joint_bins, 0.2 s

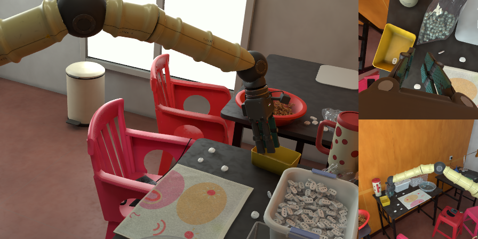R joints 120 14 9 55 -37 -55 -120, 1030 -425 106, 22 -28 -93, -77 -64 1, 28. Torso joints 448. Camera 319 -1402 764, 36 82 -45, 93 -37 7

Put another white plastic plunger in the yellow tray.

127 125 119 125 130 124 149 63 128
